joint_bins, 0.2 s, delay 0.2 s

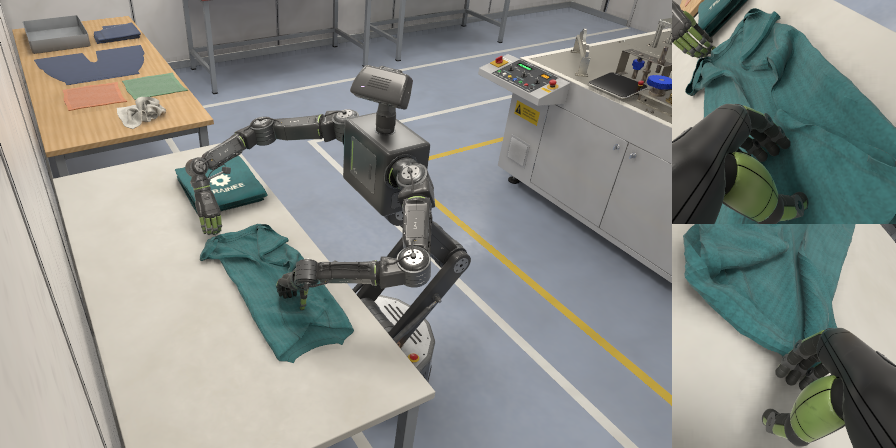R joints 78 40 -87 58 -64 73 100, 558 -256 25, 1 -10 -100, 0 100 -10, 35, tips 15 22 124, 21 72 125, 5 71 125, -13 72 121, -27 75 109. L joints 64 58 -75 93 109 -64 -66, 447 224 19, 0 0 -100, 0 100 0, 50, tips 15 -15 124, 21 -79 125, 4 -80 125, -13 -80 121, -27 -82 109. Torso joints 374. Base. Camera 991 1458 1274, -39 -71 -58, -88 47 2

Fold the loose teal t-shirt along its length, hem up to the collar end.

128 128 128 128 128 128 128 93 128 128 128 128 128 128 128 128 128 128 128 128 128 128 128 128 129 128 127 129 127 126 136 128 128 128 129 128 128 128 128 128 128 128 128 128 128 128 128 128 128 128
